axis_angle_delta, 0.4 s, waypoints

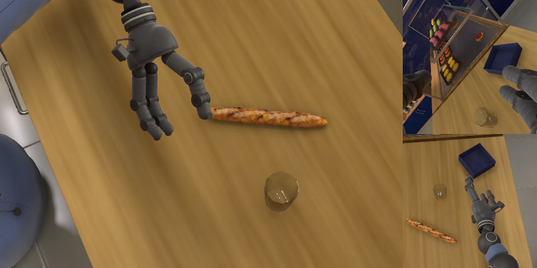R 494 -682 355, -27 -88 -38, -48 47 -75, 97, tips 0 -65 177, 15 55 178, -15 55 178. Camera 224 -1089 1454, 24 30 -92, 76 -65 -2

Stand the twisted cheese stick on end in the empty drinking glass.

position: 3.0 1.1 -4.4; rotation: 0.20 -0.98 -0.05 22.7; gripper: 7.3; thumb: 0.0 1.5 0.0; index: 0.0 -1.2 0.0; middle: 0.0 -1.2 0.0
